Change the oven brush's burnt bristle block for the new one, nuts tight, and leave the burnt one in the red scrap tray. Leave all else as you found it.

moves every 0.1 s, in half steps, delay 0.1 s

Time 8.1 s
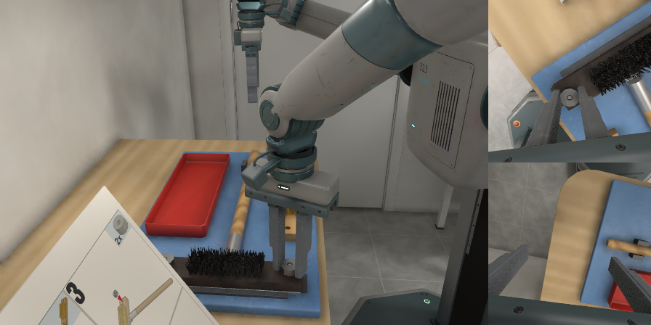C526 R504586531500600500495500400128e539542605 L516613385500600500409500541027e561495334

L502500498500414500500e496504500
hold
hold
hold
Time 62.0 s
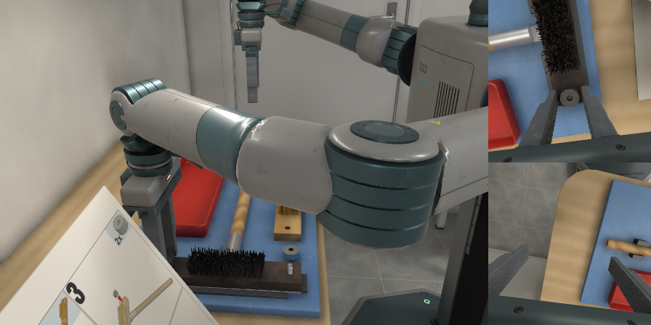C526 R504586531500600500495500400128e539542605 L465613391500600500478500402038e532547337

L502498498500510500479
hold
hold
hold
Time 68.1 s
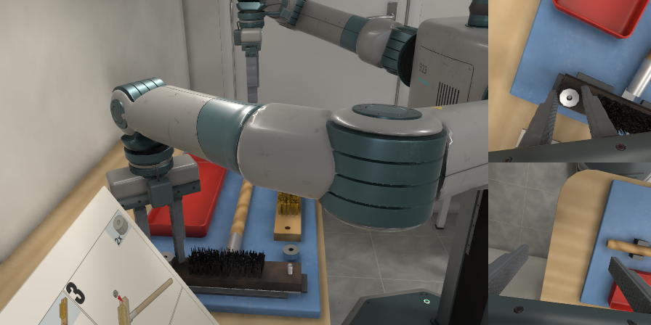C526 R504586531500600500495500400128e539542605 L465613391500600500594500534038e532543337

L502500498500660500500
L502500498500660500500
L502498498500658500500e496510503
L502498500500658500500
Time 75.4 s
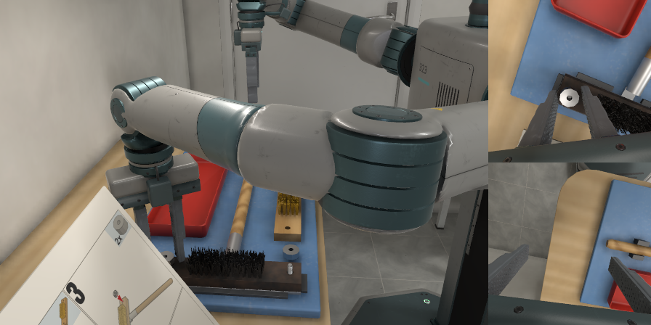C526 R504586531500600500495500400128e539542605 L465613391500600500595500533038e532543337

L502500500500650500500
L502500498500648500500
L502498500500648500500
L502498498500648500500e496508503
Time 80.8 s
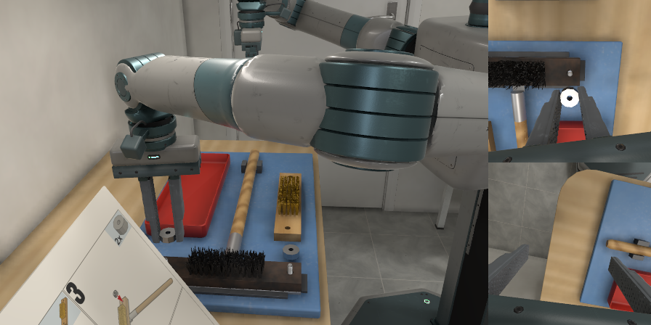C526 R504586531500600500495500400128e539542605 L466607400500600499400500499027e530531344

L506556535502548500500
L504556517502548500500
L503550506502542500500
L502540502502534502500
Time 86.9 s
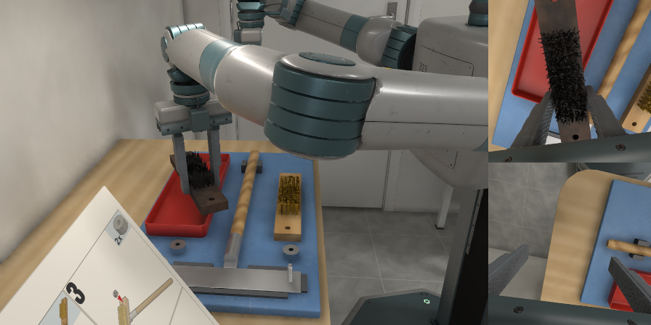C526 R504586531500600500495500400128e539542605 L476601434501600500595499533050e520536362

L462524580500570502500
L478518546500546502500
hold
hold
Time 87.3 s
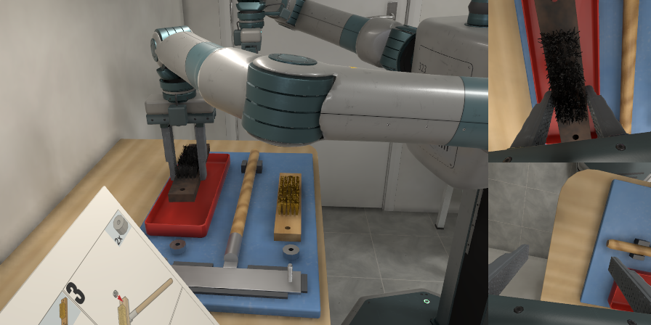C526 R504586531500600500495500400128e538542605 L468605449500600500600499493050e514540378

hold
hold
L502498500502500500500
hold
L502502498
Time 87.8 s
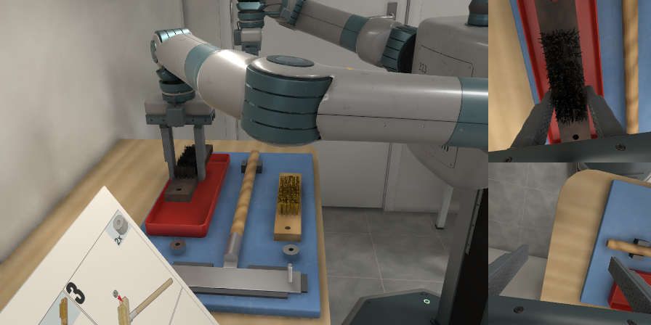C526 R504586531500600500495500400128e538542605 L468606450500600500599500489050e514541379

L502520498
L504542497
L504556499
L502558498
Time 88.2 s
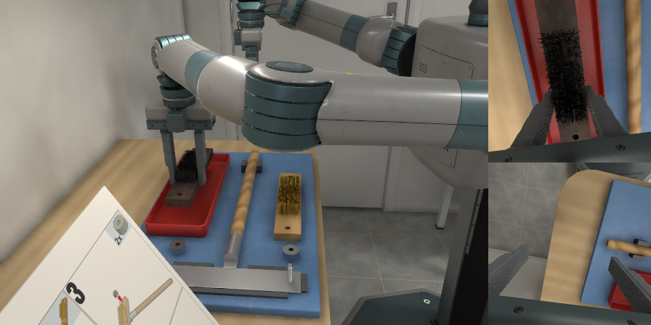C526 R504586531500600500495500400128e539542605 L468609450500600500599500489050e514542378

L502548498
L502536498
L502520498
hold
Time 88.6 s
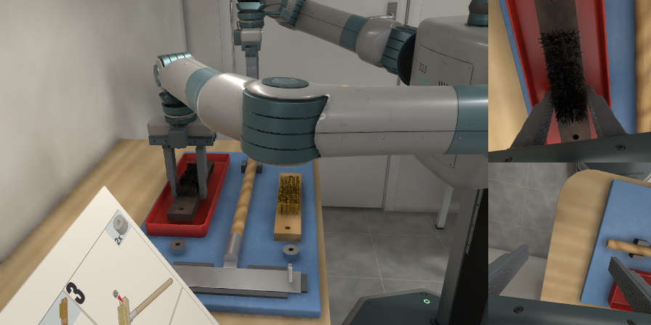C526 R504586531500600500495500400128e538542605 L468617450500600500599500489050e513547378

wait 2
L502498498
hold
L502498498500500500512
hold
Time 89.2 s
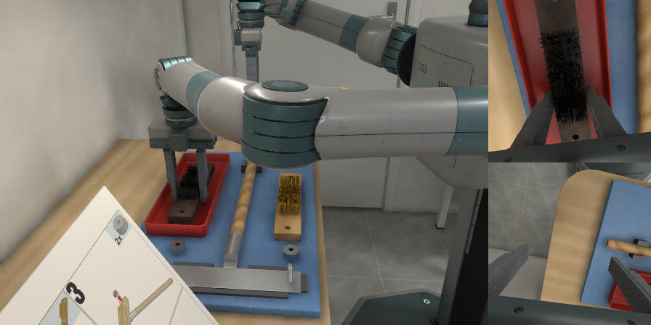C526 R504586531500600500495500400128e539542605 L468618450500600500599500489050e513548378

hold
hold
L502496498
L502480498
L502458498
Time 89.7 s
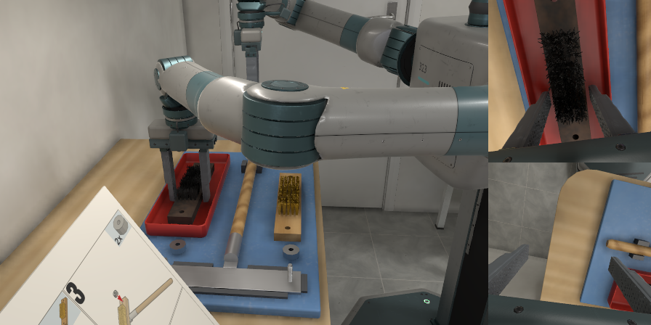C526 R504586531500600500495500400128e538542605 L468618450500600500599500489062e513548378

L502434498
L508420497
L533422492
L567436482500500500506e517456462
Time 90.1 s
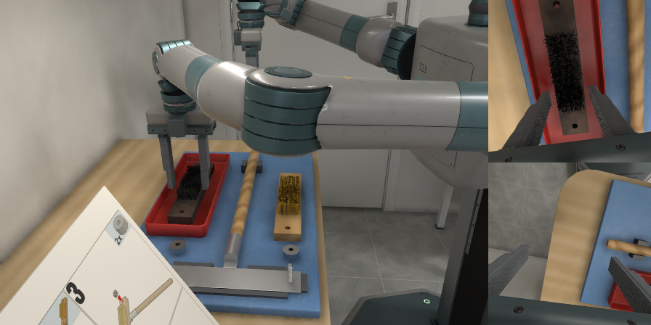C526 R504586531500600500495500400128e538542605 L468609450500600500599500489062e514544378

L606454473
L637470465
L658482459
L667492456
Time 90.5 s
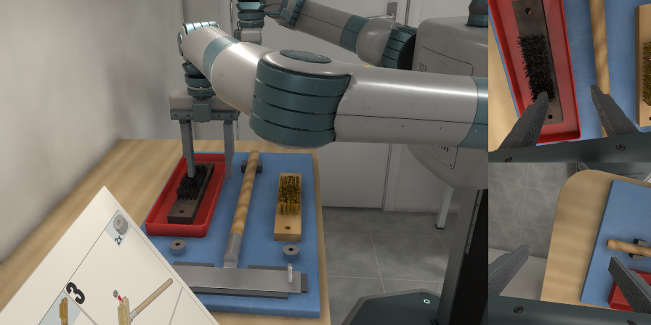C526 R504586531500600500495500400128e538542605 L483602446499600500599501489068e517537370

L671500455
L667506456e533488430
L642512461
L608516471
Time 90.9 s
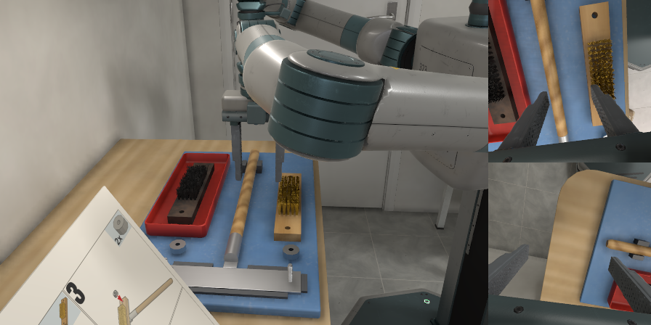C526 R504586531500600500495500400128e539542605 L508602440499600500599501489068e522535357

L567514482
L535510490
hold
hold
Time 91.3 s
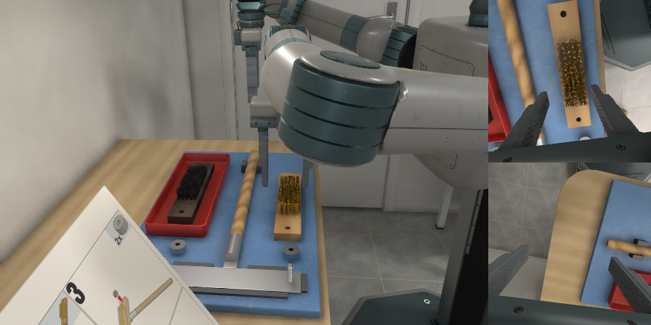C526 R504586531500600500495500400128e539542605 L518604437499600500599501489068e525534352

hold
hold
L507522493
L509544489
L512566487
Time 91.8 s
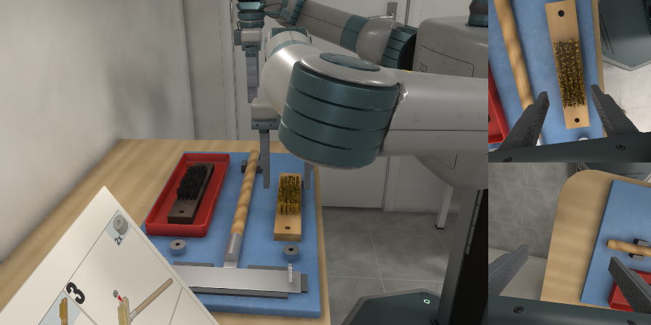C526 R504586531500600500495500400128e538542605 L519605437500600500599500489068e525535352

L507570491
L504564497
L504552499
hold
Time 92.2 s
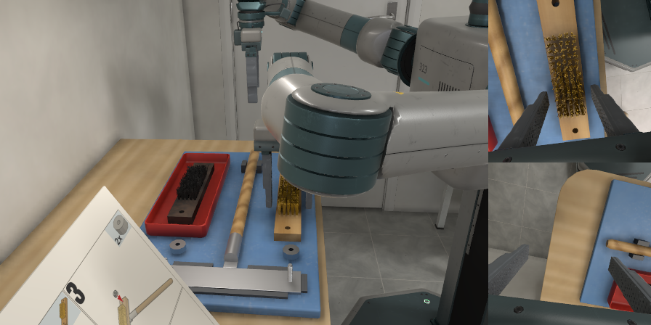C526 R504586531500600500495500400128e538542605 L520616435500600500599500489068e524542351

L502516498
L502506498
hold
hold
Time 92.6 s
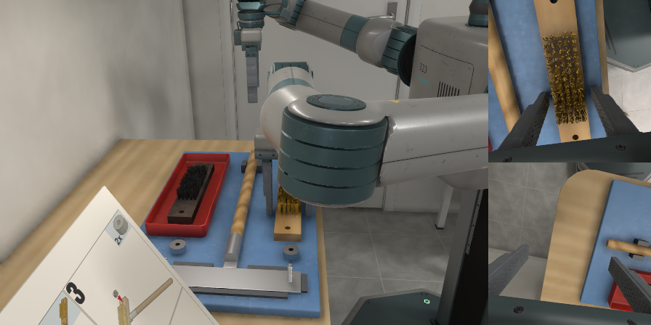C526 R504586531500600500495500400128e539542605 L520619435500600500599500489068e523545351

hold
L502498498500500500468
hold
hold
hold
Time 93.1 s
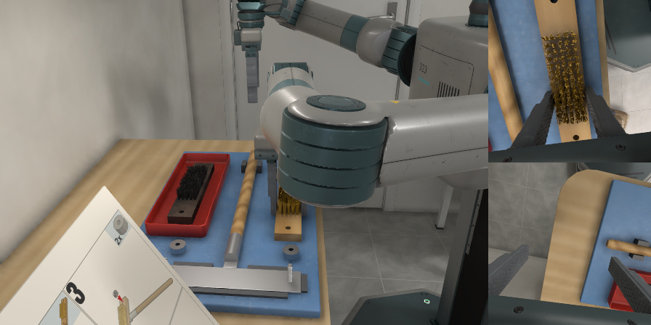C526 R504586531500600500495500400128e539542605 L520619435500600500599500489049e523545351

L502496500
L502480500
L502462500
L502438498
L499424496502504500500e513450494
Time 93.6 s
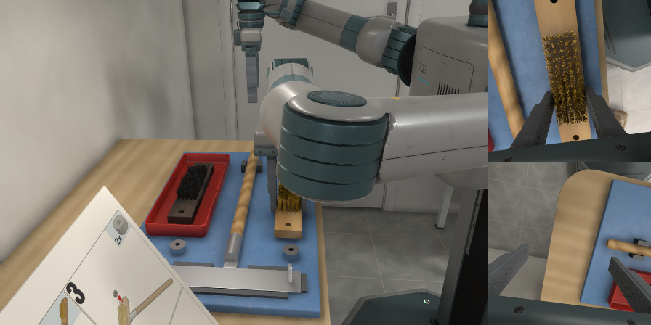C526 R504586531500600500495500400128e538542605 L520616436500600500599500489050e523544351

L487422478502520500500
L469430456500540500500
L448446429500566500500
L431460407500586500500
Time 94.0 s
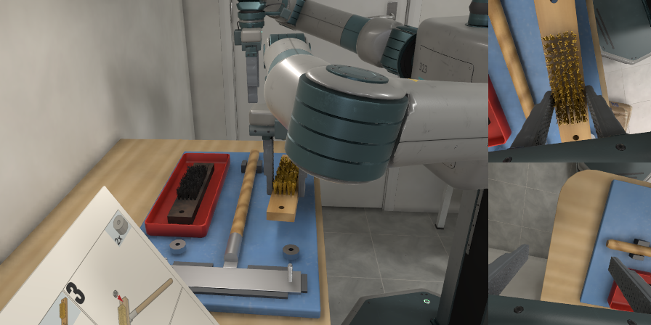C526 R504586531500600500495500400128e539542605 L517605432500600500597500477050e526537349

L419472393500600500500
L413480386500606502500
L412488384500610502500e540528440
L412494382500610502500e537526448
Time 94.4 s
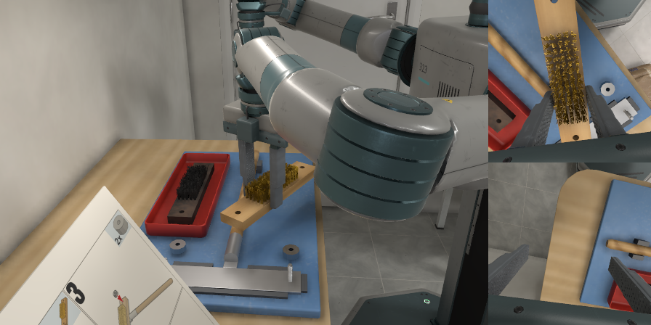C526 R504586531500600500495500400128e539542605 L505601417501600501574500432050e532540338

L412500382500610502500e534526454
L412506382500610502500e527530463
L419514391500602502500e520530472
L431522407500590502500e512528481
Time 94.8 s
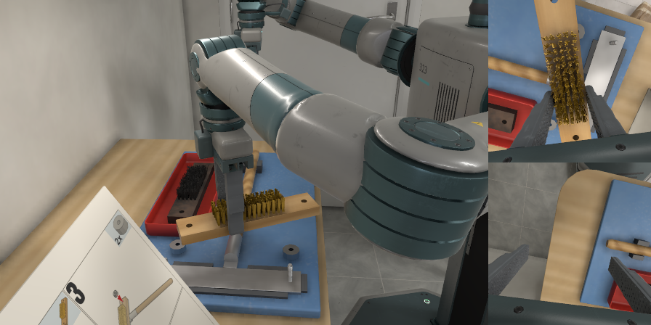C526 R504586531500600500495500400128e539542605 L491601399501600501524501403050e538544330

L452530434498566502500
L473536460
L488530482
hold
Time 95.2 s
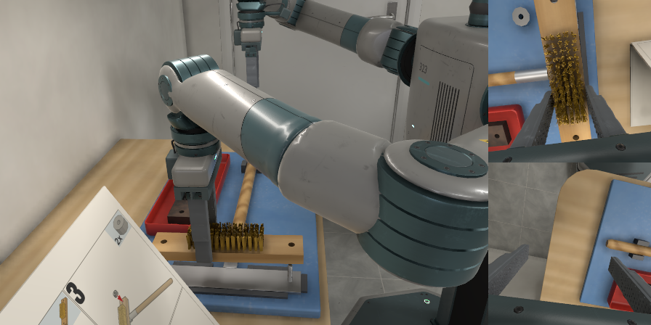C526 R504586531500600500495500400128e539542605 L483606389500600500490500400050e540548327

L500506498500502500500
hold
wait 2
L502498500
L502502500
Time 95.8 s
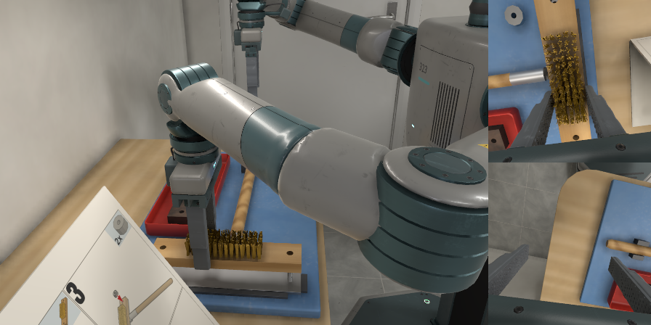C526 R504586531500600500495500400128e539542605 L483608389500600500489500401050e540550327

L502504500
L502508500
L502510498
L504512499
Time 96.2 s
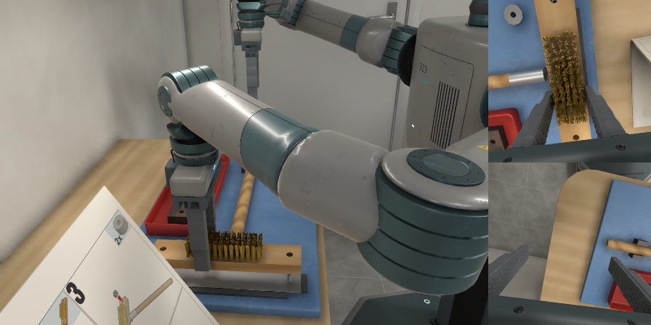C526 R504586531500600500495500400128e539542605 L483609389500600500489500401050e540550327

L504514499
L504514499
L502514500
L502514500
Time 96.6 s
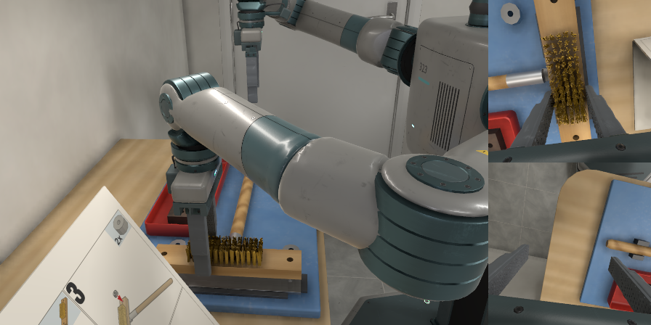C526 R504586531500600500495500400128e539542605 L483612389500600500489500401050e540551326

L502514500
L502514500
L502512498
L502512498
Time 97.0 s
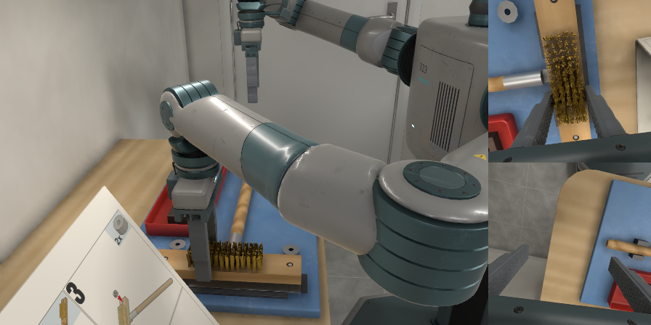C526 R504586531500600500495500400128e539542605 L483614389500600500489500401050e540553326

L502512498
L502514500
L502514500
hold
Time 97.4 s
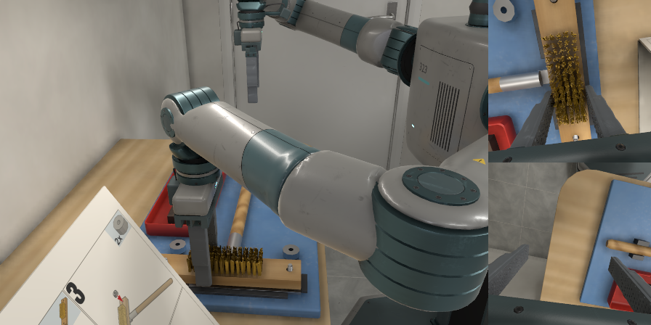C526 R504586531500600500495500400128e539542605 L483617389500600500489500401050e540554326

hold
hold
hold
L502500498500500500515
hold
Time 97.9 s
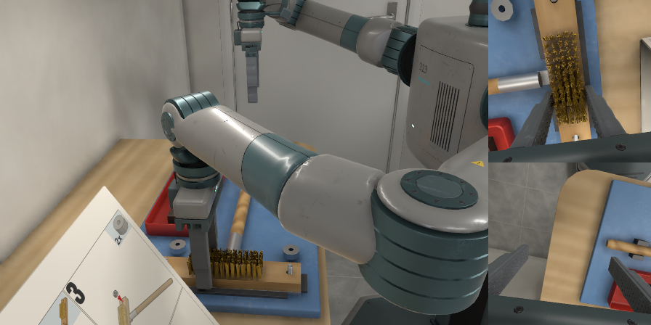C526 R504586531500600500495500400128e539542605 L483618389500600500489500401050e540555326

hold
hold
L502482500
L502442500
L502414502500492500500
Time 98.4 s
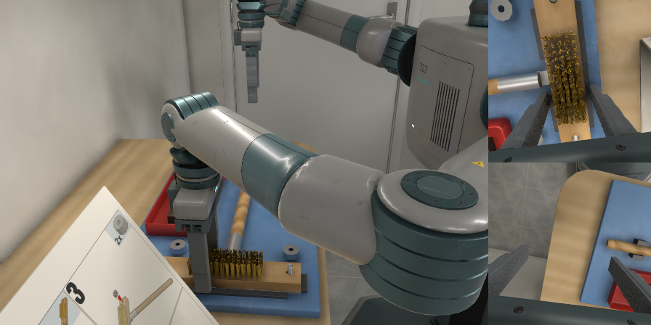C526 R504586531500600500495500400128e539542605 L483618389500600500489500401065e540555326

L500420504500470500500
L497444508500438500480e490464515
L490468513500402500500
L486480518500376500500
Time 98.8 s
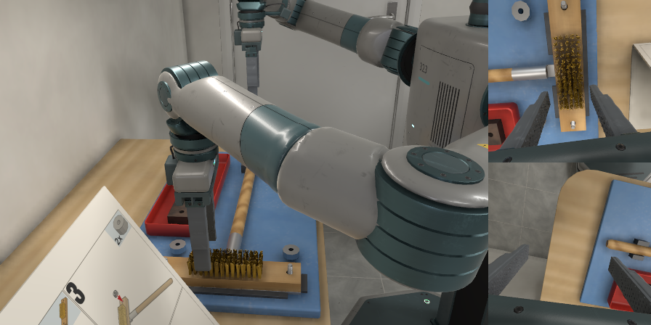C526 R504586531500600500495500400128e539542605 L482607389500600500501500400059e539549327

L483488522500360500500
L483490524500354500500
L483494524500352500500
L483494524500350502500e481482526
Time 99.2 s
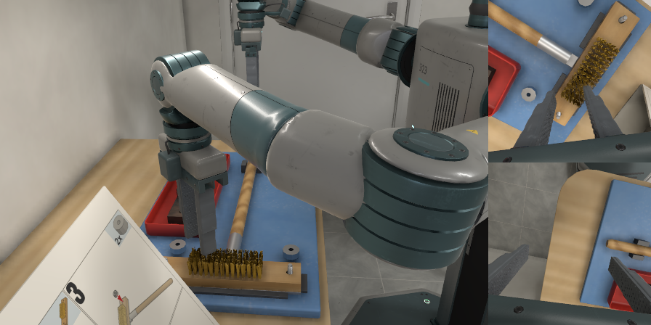C526 R504586531500600500495500400128e539542605 L480604392501600500564500423045e537546330

L483496524500350502500
L481496524500348502500
L483498524500350500500
L481498526502350500500
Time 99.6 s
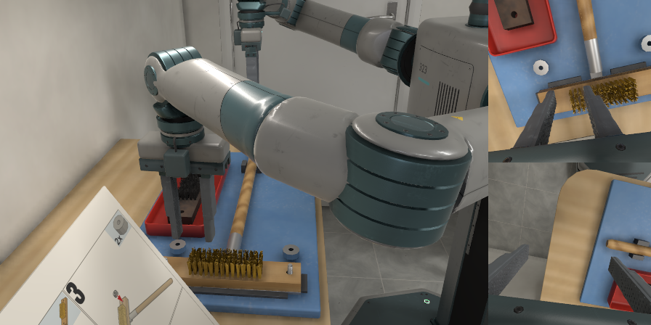C526 R504586531500600500495500400128e539542605 L477604396500600500600500491045e534544334

L481500524502350502500
L481502526500348502500e482486528
L483502524500348502500
L483502524500348500500
